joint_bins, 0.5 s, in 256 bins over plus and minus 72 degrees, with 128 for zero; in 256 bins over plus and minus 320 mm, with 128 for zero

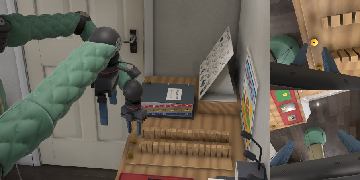R joints 97 48 -82 122 -79 98 -104, 625 -146 488, 0 0 -100, 0 -100 0, 110. L joints 64 68 -93 116 68 -71 121, 608 385 72, 0 0 -100, 93 -37 0, 36. Torso joints 819. Base. Camera 869 -1155 1081, -14 88 -46, 99 15 -2

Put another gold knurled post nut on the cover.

128 128 128 128 128 128 128 255 123 125 127 124 124 133 128 84 128 128 128 128
